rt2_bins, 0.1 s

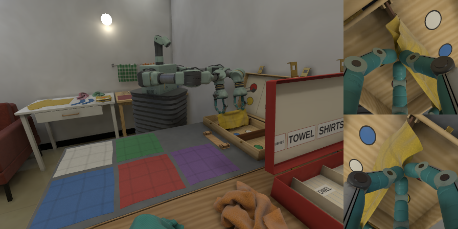R 539 -35 128, 23 -20 -95, -73 61 -30, 4, tips 0 -4 144, 10 8 147, -11 8 147. L 644 90 129, 24 -20 -95, 73 -61 31, 6, tips 0 7 146, 10 -9 147, -10 -8 147. Base. Camera 742 -1070 484, -47 81 -34, 87 49 -3

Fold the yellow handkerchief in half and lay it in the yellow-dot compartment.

0 124 132 124 130 130 128 254 128 128 128 128 128 128 128 128 128 124 132 124 130 130 128 255 128 128 128 128 128 128 128 128 128 128 128 128
